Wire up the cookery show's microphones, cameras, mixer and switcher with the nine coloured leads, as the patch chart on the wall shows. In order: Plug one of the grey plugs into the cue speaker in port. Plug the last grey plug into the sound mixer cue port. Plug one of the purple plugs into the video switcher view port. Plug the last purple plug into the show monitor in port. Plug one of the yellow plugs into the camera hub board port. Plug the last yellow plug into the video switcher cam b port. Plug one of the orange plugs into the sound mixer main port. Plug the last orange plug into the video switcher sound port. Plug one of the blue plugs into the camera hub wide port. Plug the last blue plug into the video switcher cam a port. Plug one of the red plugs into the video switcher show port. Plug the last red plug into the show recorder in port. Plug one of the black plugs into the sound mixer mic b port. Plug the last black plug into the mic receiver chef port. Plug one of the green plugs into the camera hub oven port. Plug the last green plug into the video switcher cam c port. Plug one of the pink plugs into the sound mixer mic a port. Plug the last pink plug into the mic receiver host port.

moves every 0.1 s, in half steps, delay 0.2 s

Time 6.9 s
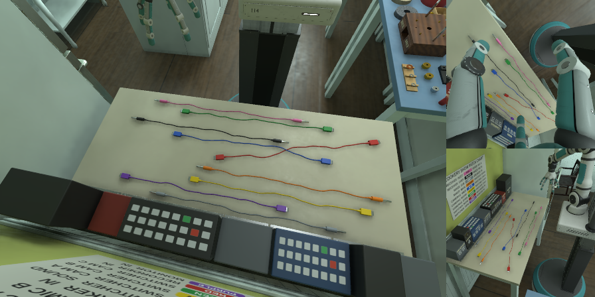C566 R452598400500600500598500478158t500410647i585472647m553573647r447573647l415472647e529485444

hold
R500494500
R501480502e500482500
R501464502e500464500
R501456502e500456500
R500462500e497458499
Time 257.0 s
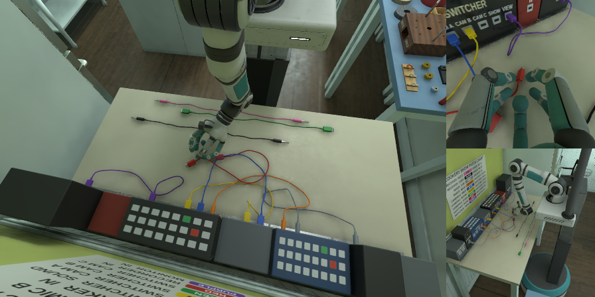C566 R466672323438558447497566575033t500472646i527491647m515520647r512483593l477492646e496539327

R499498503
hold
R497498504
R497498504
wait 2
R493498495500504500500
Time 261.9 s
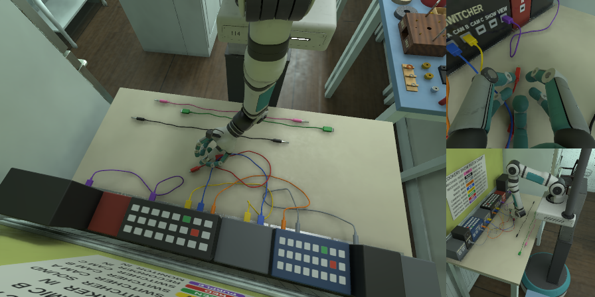C566 R471672317429558460512566574033t500472646i527491647m514519646r512483593l477492646e514535325

R467496477509512479500
R463496475510514476500
R466498475511512478500
R473506481508508482500
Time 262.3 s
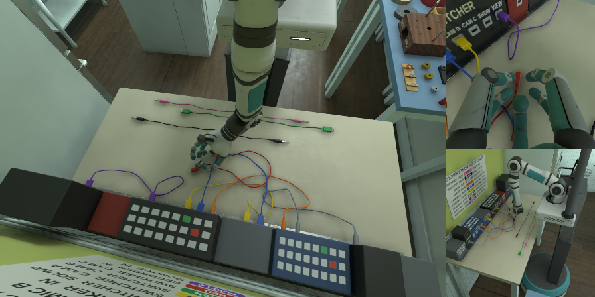C566 R466672312434568468525560576033t500472646i527491647m515519646r512483593l477492646e505527329

R483514489505506488500
R490520494
R496522500501500497500
R497516504
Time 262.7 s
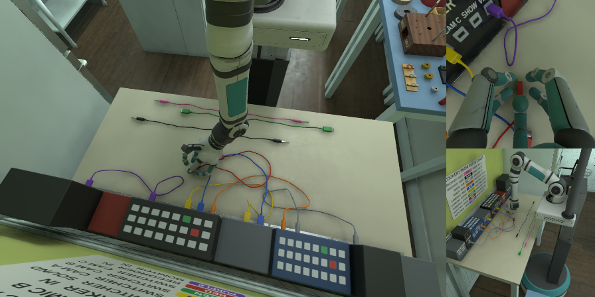C566 R461675309440576476535552578033t500472646i527491647m515519646r512483593l477492646e500526331

R498508501
R498504501
hold
hold
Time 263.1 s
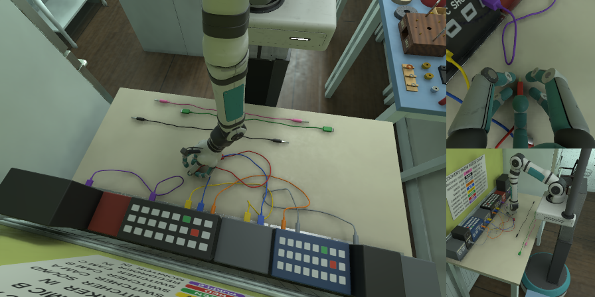C566 R461678308441577476536552578033t500472646i527491647m515519646r512483593l477492646e500528330

hold
Rm496495500l506502500
hold
Rm496495500l506502500
Rm496495500l507502500
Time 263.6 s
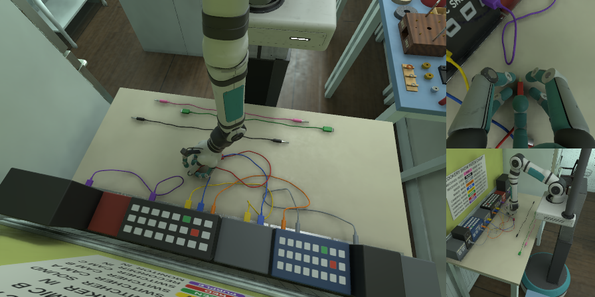C566 R461678309441577476536552578031t500472646i527491647m513518647r512483593l479493647e499528330

Rm496495500l507502500
Rm496495500l507502500
Rm496494499l506502499
Rm496495499l506502499
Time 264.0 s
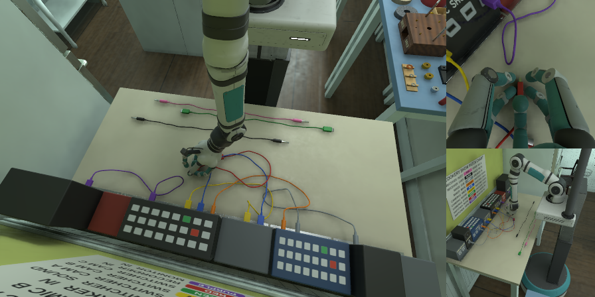C566 R461678309441577476536552578026t500472646i527491647m509512647r512483593l486495647e499528330

Rm496495499l506503499
Rm495495499l506504499
Rl507505498
Rm493494497l510507495
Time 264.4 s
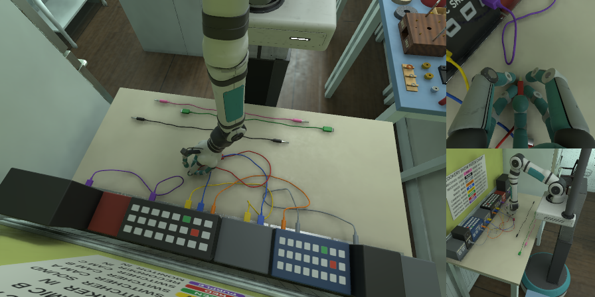C566 R461678309441577476536552578025t500472646i527491647m508509648r512483593l489495649e499528330

Rm490491494l511508493
R496494502m489491492l509508494
R494490501500502500500
R486486503503506501500
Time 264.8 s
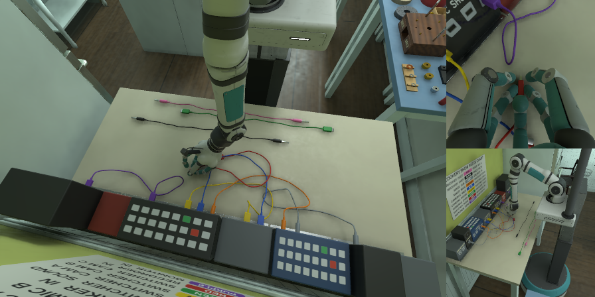C566 R461678309441577476536552578025t500472646i527491647m507509650r512483593l490496649e499528330

R478484505508510502500
R469486510514518501500
R462490514520524503500
R457494517523528504500
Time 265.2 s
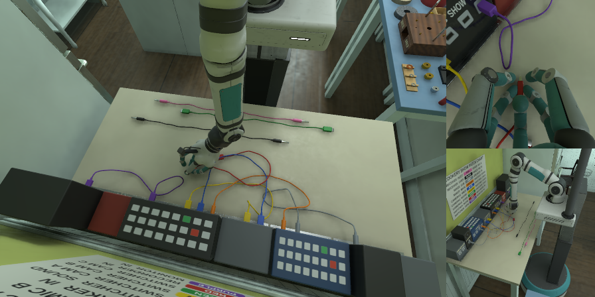C566 R457675309439577482540549578024t500472646i527491647m507509649r512483593l488497650e498525332

R456498520524530503500
R456500520524530503500
R456498520524530503500
R457498521526530502500
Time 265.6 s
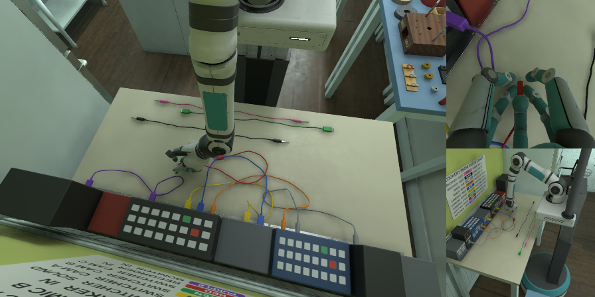C566 R448674313437577508555537575024t500472646i527491647m507509649r512483593l488497650e495528332

R456500520526530502500
R455504518523526501500
R456504515523520501500
R457506513522516499500
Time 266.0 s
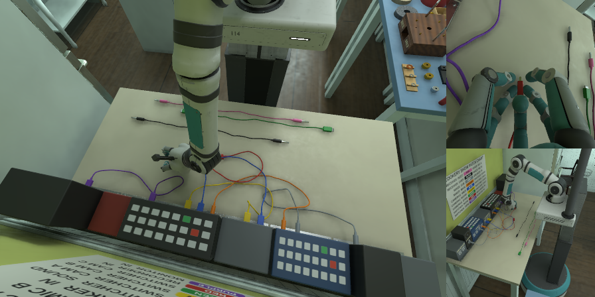C566 R439675318440572536570525567024t500472646i527491647m507509649r512483593l488497650e489536331

R457510510521512497500
R464510506517508498500
R473510506512504498500
R484508504508502498500
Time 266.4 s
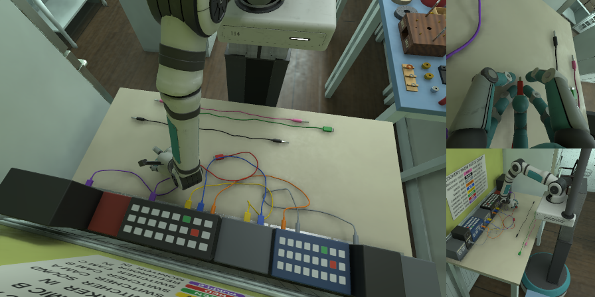C566 R430676321447565554578513562024t500472646i527491647m507509649r512483593l488497650e483546330

R493504504
R498500501501500502500
hold
hold
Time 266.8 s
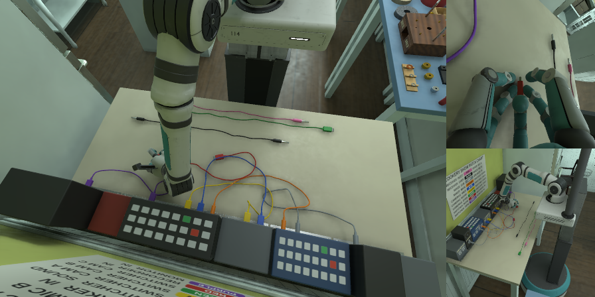C566 R427678321448563558579509561024t500472646i527491647m507509649r512483593l488497650e482550330

hold
Rm504506501l493498501
hold
hold
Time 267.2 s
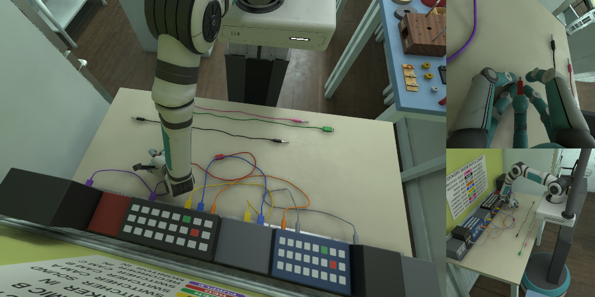C566 R427678321448563558579509561025t500472646i527491647m507510649r512483593l487497650e482550330

Rm504505500l494497500
Rl493497501
Rm501501500l491497502
Rl487497504
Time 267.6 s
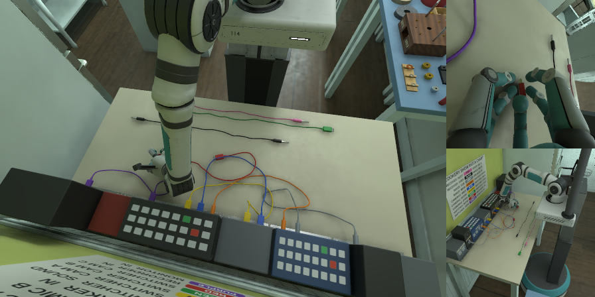C566 R427678321448563558579509561030t500472646i527491647m512516649r512483593l486495648e482550330

Rl488498505
Rl490499504
Rl491500503
Rl492501503
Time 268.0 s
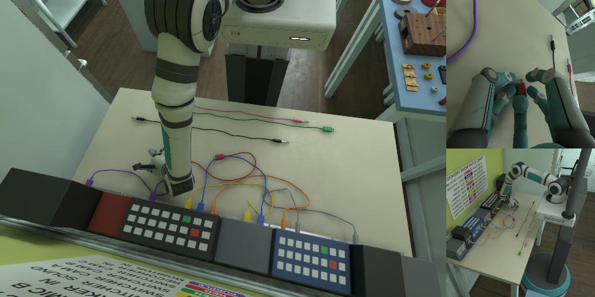C566 R427677321448563558579509561030t500472646i527491647m512516649r512483593l484495649e482549330

Rl492501503
Rl493502503
Rl492502503
Rl491501503
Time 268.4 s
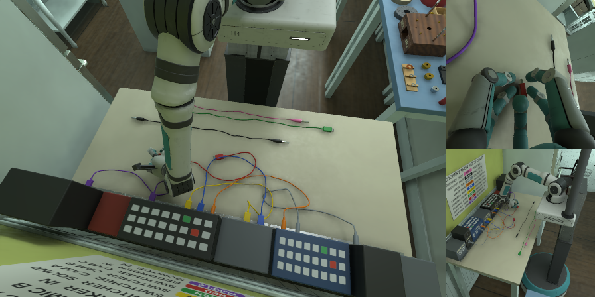C566 R427678321448563558579509561030t500472646i527491647m512516649r512483593l484495649e482550330

R500502504l489500504
R500502504499500498500l488500504
R502502504496498500500l486499504
R502500504489496501500l484498505
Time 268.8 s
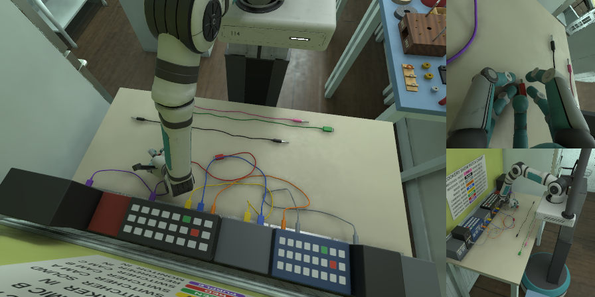C566 R427677321448563557579509561030t500472646i527491647m512516649r512483593l484496650e482549330

R502498504481494503500
R503496501474492507500l484498505
R503496496468490508500l485497504
R502496495466492509500l487497503
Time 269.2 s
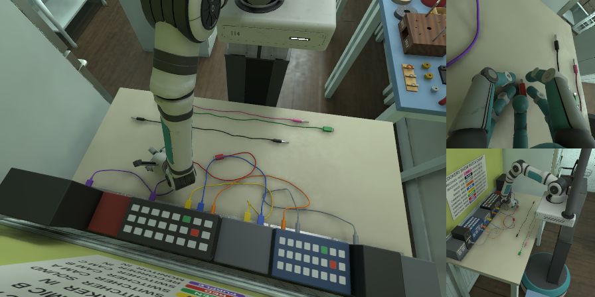C566 R427677321443568547576520563030t500472646i527491647m512516649r512483593l481496651e482543332

R502498495469496510500l491497502
R501498493472498511500l496498500
R499500489474498510500l503499499
R500500491477498508500l509501497
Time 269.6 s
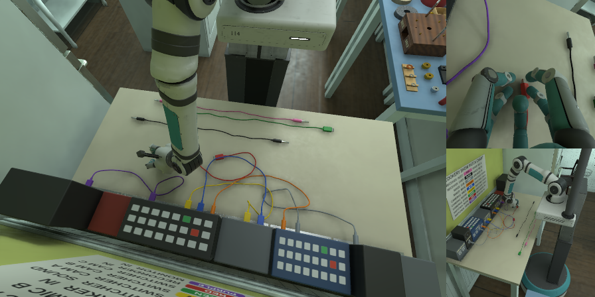C566 R427677319436572529571539559030t500472646i527491647m512516649r512483593l475493652e483536333

R499500494482498508500m501501499l506501497
R499500494486498508500m501502499l500500498
R500502496491500505500m501501499l498500499
R499500498495500503500m501501499l499500499
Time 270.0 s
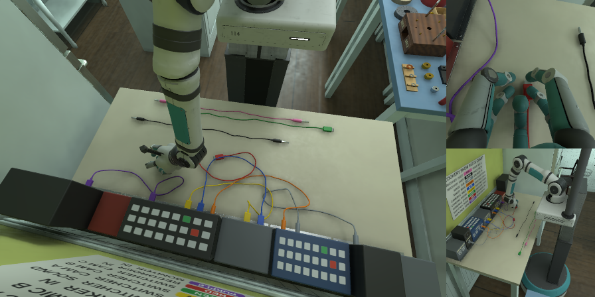C566 R426677316432571518567551553030t500472646i527491647m512516648r512483593l481494649e483535333

R500494500495500503500m500502499
R502486504496500505500m499503499
R505478504496500509500m500502499
R510476506493500513500l499500499
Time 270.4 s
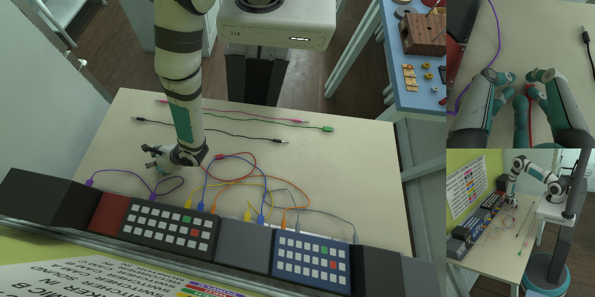C566 R426676316430570516566555551031t500472646i527491647m513518647r512483593l480494648e484535333

R523480505493498513500m501500500
R536488507498496513500
R548498508499498510500
R555504508500498509500
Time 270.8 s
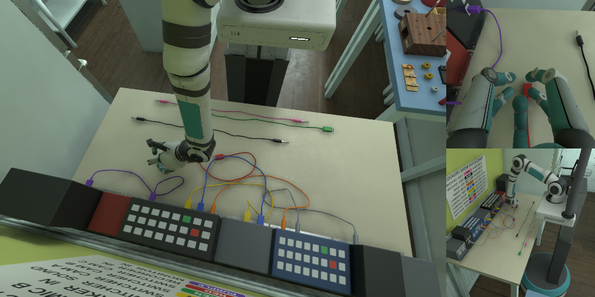C566 R431672317424563512560562550032t500472646i527491647m513518647r512483593l480494647e488533332

R556506510502498508500l499500499
R550504509501498506500
R541504507500498504500
R526502506
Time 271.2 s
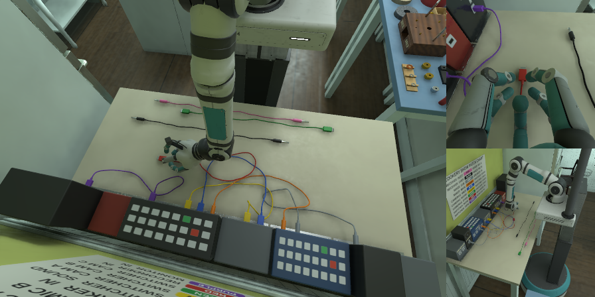C566 R442673318420559511555566551032t500472646i527491647m513518647r512483593l479494646e497535328

R512502505501500502500
hold
hold
R498498501
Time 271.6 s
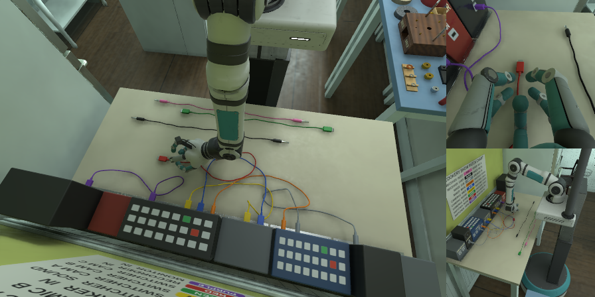C566 R446673319419557511554566552032t500472646i527491647m513518647r512483593l479493646e501537327

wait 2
Rm496494500l507502500
hold
Rm496494500l507502500
Rm496495499l506502500
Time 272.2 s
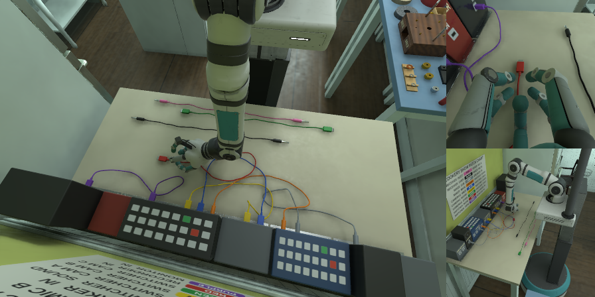C566 R446673318419557511554566552029t500472646i527491647m511515647r512483593l483495647e501537327

Rl504501500
hold
Rm499499500
hold
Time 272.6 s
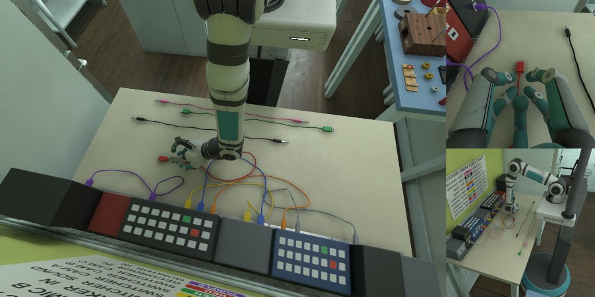C566 R446673318419557511554566552025t500472646i527491647m507510647r512483593l488496647e501537327

hold
R490498503
R477500504500504500500
R461504503500506500500
R453510506499508498500
R455518505499506498500
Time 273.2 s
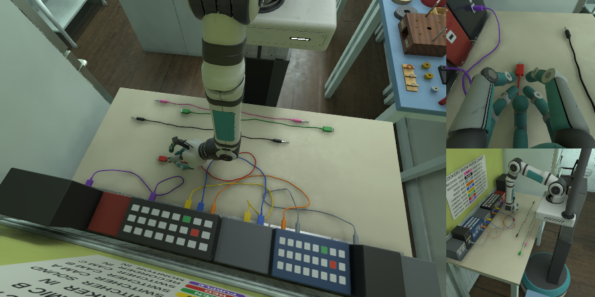C566 R442674319419557513555566551025t500472646i527491647m507510647r512483593l488496647e497537327

R464524506500506500500
R478524505
R490522503
R496516502
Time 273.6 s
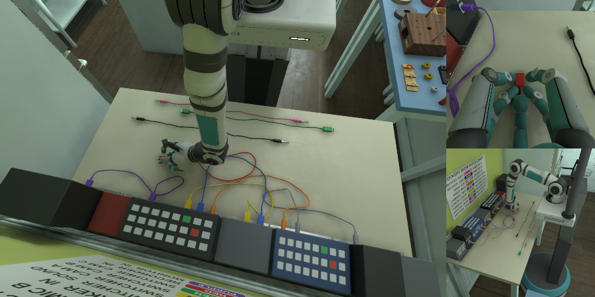C566 R434678320420558517558566548025t500472646i527491647m507510647r512483593l488496647e491542328

R498508501
hold
Rm499502501l498501501
Rm498503501l497502501
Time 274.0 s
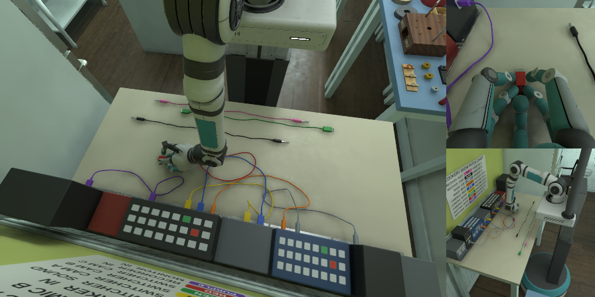C566 R434681320420558516557566548025t500472646i527491647m508509646r512483592l490495646e490544328

Rm497504501l496503502
Rm491494495l508506496
Rm490490491l513506491
hold
Rm491491492l511506492
Rm494495496l507505495
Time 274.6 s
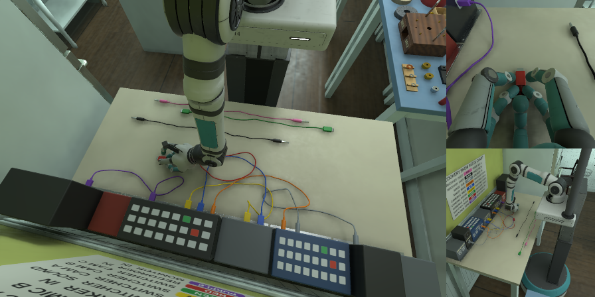C566 R433681319420558516558566548022t500472646i527491647m505506644r512483592l493497644e490545328

hold
Rl506505496
hold
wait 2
Rm504505500l494498500
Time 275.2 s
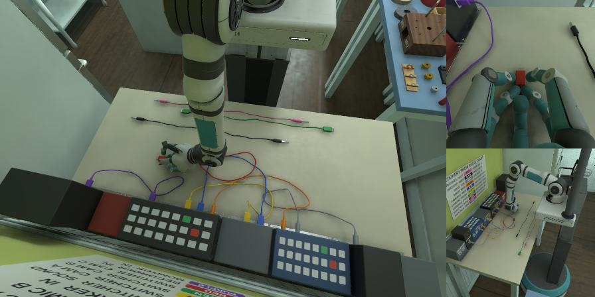C566 R433681319420558516558566548023t500472646i527491647m505506644r512483592l493497644e490544328

hold
Rm504505500l494498500
Rm503504501l495498501
Rm500502501l498500501
Rm498500502l500501502
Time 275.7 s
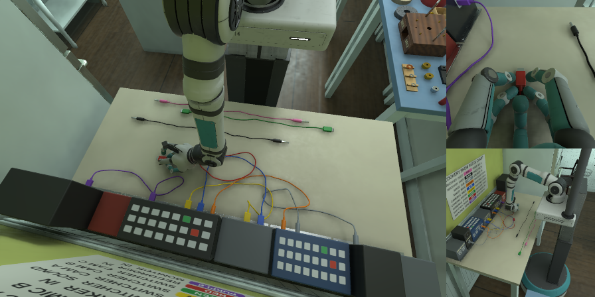C566 R433681319420558516558566548027t500472646i527491647m509511644r512483592l487494644e490544328

Rm495497500l505503500
Rm494496499l506504499
Rm494497499l506505499
Rm496499499l504504499
Rm497500499l502503498
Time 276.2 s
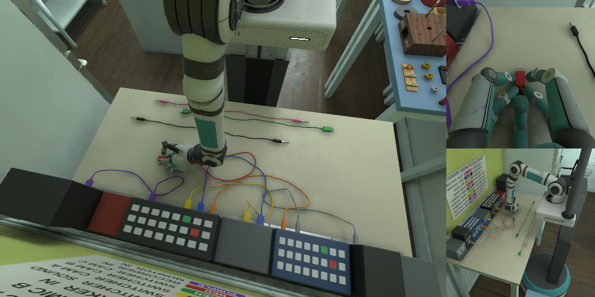C566 R433681319420558516558566548024t500472646i527491647m507508645r512483592l490496645e490544328

Rm498501498l499503498
R497502504m500504499l495501500
R497504504m501506500l493500500
R497506504m502506500
Rm503506502l492499501
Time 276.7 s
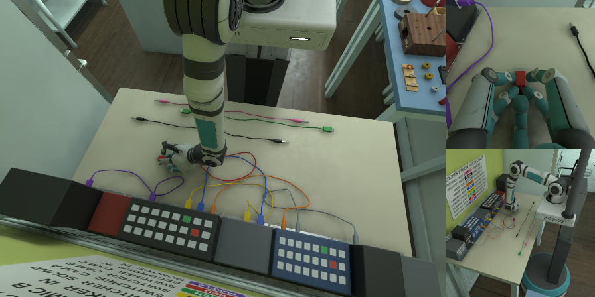C566 R433681319420558516557566548024t500472646i527491647m507509644r512483592l490496644e490545328

R497504504
hold
hold
Rm492491493l510504494
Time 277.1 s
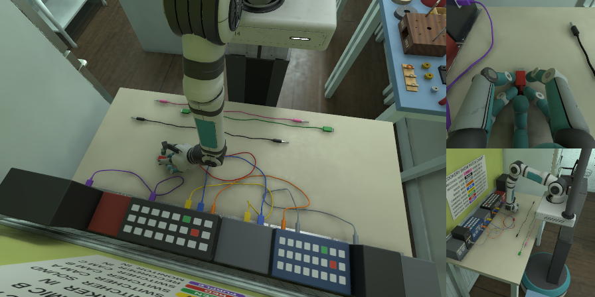C566 R433681319420558516558566548026t500472646i527491647m508510643r513483592l487495643e490545328

Rm492490492l511505493
hold
Rm495494495
Rl507504496
Rm494494495
